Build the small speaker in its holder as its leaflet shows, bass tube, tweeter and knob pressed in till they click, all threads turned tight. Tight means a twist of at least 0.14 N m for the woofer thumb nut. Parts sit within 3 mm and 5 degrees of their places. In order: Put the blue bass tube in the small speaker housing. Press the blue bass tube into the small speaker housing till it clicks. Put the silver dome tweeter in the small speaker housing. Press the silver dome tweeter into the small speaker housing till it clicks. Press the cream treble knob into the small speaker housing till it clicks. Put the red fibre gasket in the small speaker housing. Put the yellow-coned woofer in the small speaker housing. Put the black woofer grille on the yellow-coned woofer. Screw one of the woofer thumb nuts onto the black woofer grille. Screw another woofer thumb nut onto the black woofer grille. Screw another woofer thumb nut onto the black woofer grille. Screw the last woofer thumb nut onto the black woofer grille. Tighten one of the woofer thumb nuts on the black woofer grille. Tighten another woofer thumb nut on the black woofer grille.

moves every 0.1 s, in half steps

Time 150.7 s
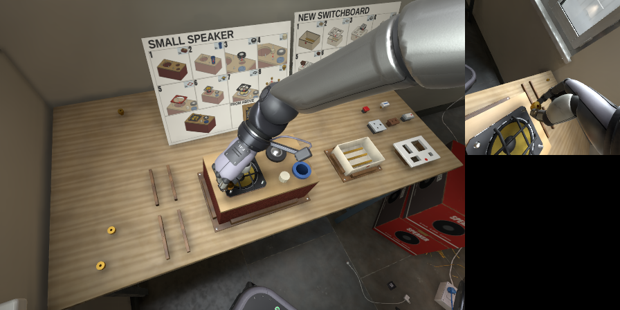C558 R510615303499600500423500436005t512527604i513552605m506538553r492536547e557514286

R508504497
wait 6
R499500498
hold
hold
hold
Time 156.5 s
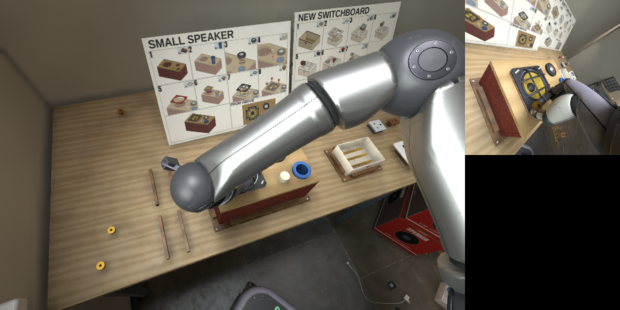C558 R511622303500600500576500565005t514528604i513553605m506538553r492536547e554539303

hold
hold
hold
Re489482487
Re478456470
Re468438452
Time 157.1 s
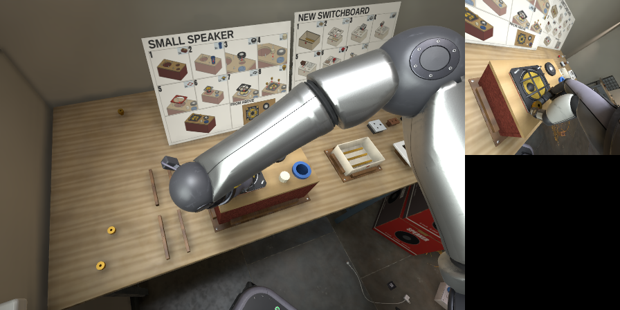C558 R511622302501600500577500564004t514529604i513553605m506538553r492536547e552537302

Re461432440
Rt500513495i503483494e458434432
Rt499510497i502487496e457442430
R499496498t500503499i501495499
R499494498500492500500t500499500i500501500
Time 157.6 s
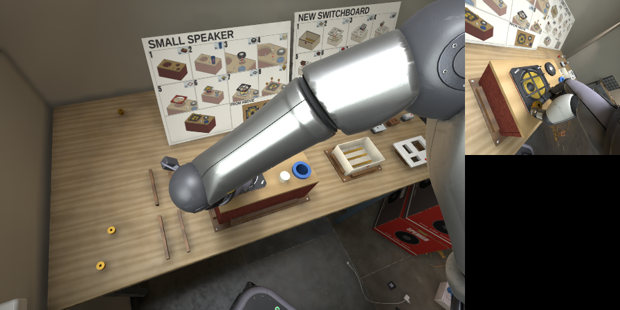C558 R511622302500600500577500564005t514529604i513554605m506538553r492536547e545525289

R502496499500454500500t500498500i500502500e508474482
R500496500500410500500t500497500i500502500
R502496499500378500500
R501496497500364500500i500500499
R501498497500360500500
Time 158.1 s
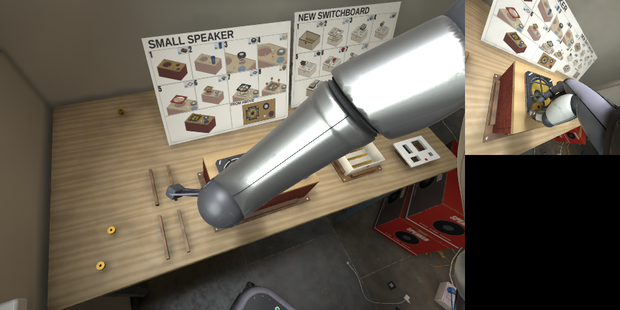C558 R511621303500600500528500596010t514525604i513557605m506538553r492536547e550518287

R501498496500358500500
R501500496500358500500
R502500495500358500500i500500501
R502500495500358500500
R501498497500358500500
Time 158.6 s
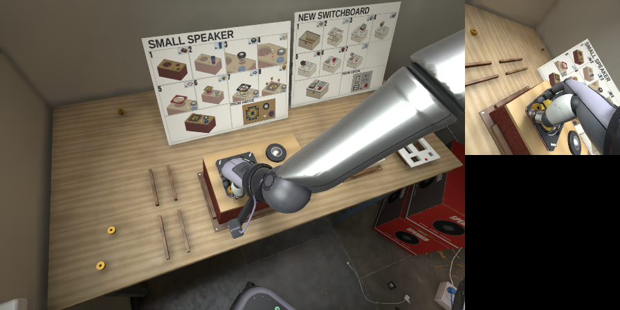C558 R510621303500600500434500575010t515524604i513556605m506538553r492536547e569516292

R501498497502356499500t499502500
R502500499503356501500
R503500501503358501500
R503500503500358500500t499502499e523550539
R502500506500358500500
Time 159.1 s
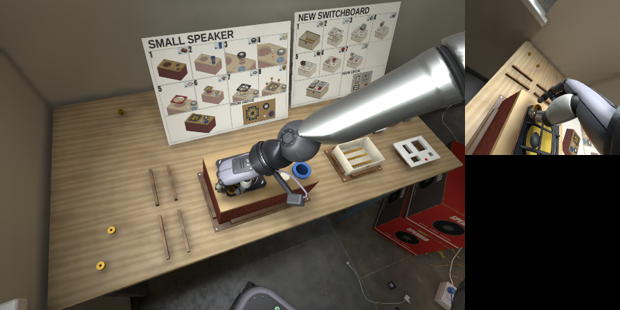C558 R511621302499600500401500483010t515525604i513556606m506538553r492536547e582522299

R499500504500358500500
R498498505500358500500
R497498503500358500500
R496498501500360500500t498503499e410542516
R496498499500360500500
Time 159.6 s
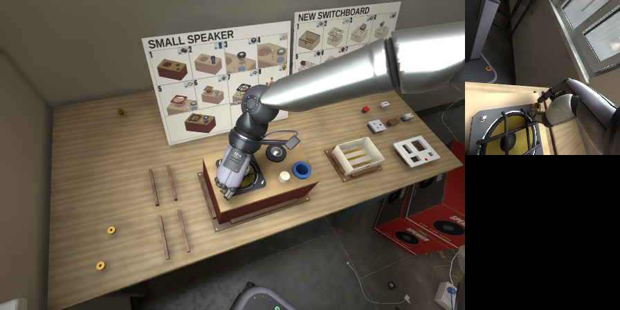C558 R511621303499600501462500408010t515525604i513556606m506538553r492536547e572533305

R495498498500358500500
R495498498497366499500
R496498495497402499500
R496498495t499502500
hold
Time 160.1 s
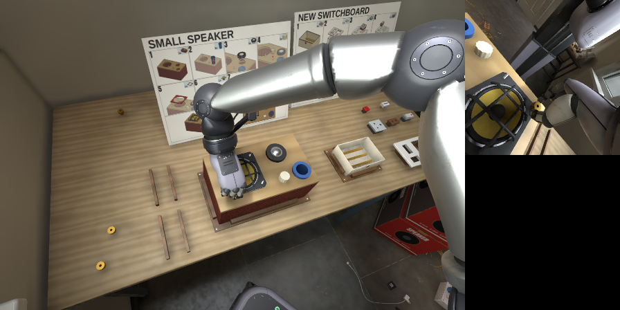C558 R511621303500600499540499408009t514525603i513556606m506538553r492536547e556537303

R499498496500494500500
Rt500502500
hold
Rt499500500i500497499m499499510r500498508
Rt500505499i501491498m499499508r500498507
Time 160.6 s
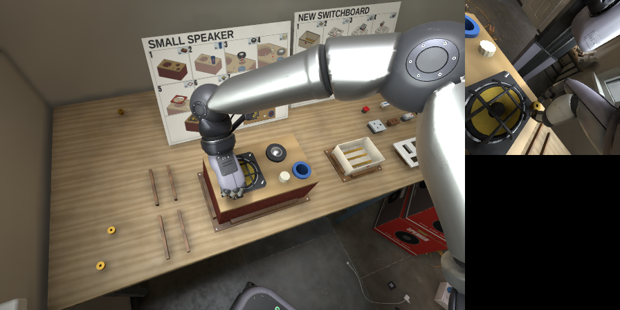C558 R511621303500600499543499410009t513525604i513556605m506537555r492535549e555537303

Rt500511497i502486496m500500504r500499503
Rt501513496i502487496m500500497r500500498
R499498498500522500500m500500497
R499498498500562500500t501514496i502488496m500500497r500500498
R502498499500598500500m500500497r500500498
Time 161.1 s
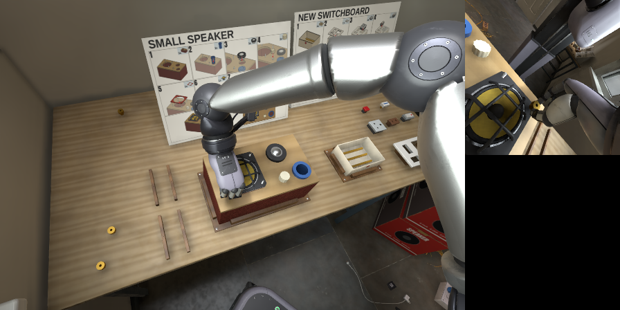C558 R510621302500600499532499405005t513527604i513551605m505537557r492534551e557537304

R502498499500620500500i502487496r500500498
R502498499500628500500t503515495i502486495m500500498r500501498
R501498497500630500500m500501498e588468496
R501498496500608500500r500501499
R501498496500570500500r500501499
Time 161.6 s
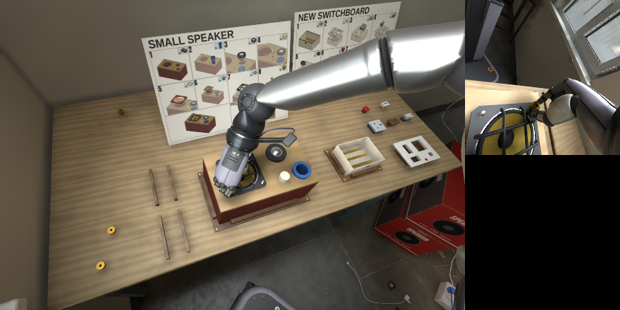C558 R510621303500600500450500414005t511527604i513551605m505538553r492535548e574532305

hold
hold
Rt505516495
hold
R502498495500506500500
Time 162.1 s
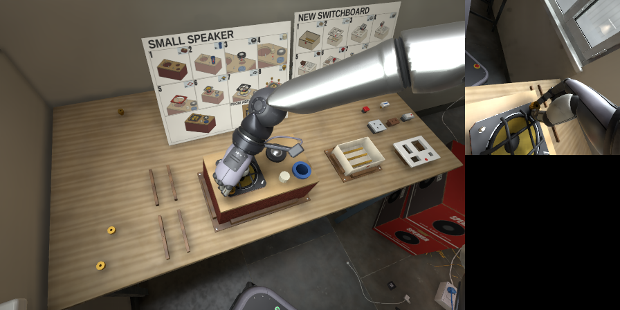C558 R510621303500600500437500422005t511527604i513551605m505538553r492536547e577530304

R501498496500540500500
R501498496500580500500t505515495i502488496
R502498495500610500500
R502498493500624500500
R502498493500628500500t506514495i502489496
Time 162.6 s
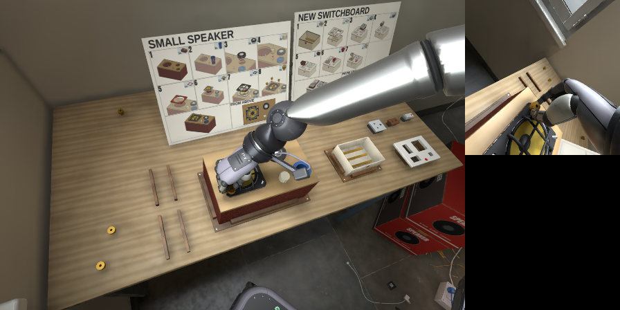C558 R511621303500600500407500464005t511526604i513550605m505538553r492536547e582525300

R502498493500624500500i502490496
R502498495502590499500i501491497
R502498495502550499500t506517494i501489496
Ri502488496
Ri502487495
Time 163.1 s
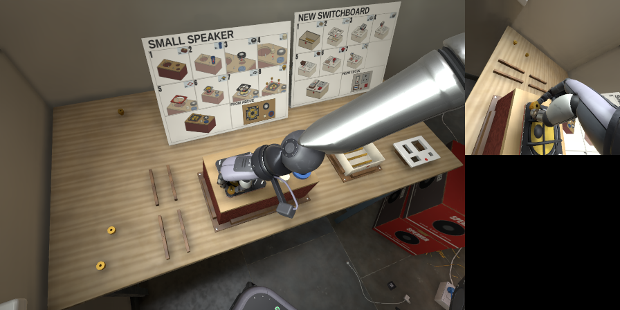C558 R511621303500600500402500521005t512527604i513551605m505538553r492536547e580519296

hold
hold
R497498492500540500500e483492494
R497498492500582500500e458484485
R497498492500612500500
